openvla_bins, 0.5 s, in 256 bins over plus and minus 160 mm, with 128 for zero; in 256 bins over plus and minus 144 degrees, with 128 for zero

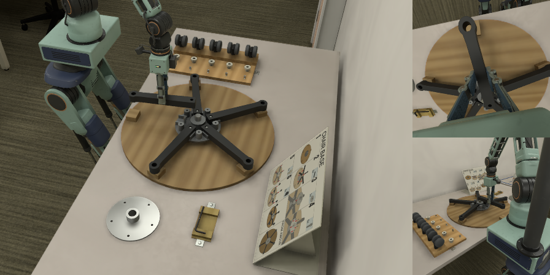R -155 -151 1571, -2 75 66, 14 -65 74, 28. Base. Camera 1116, 1 -71 -70

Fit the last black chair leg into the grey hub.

114 147 140 129 131 131 31 128 128 128
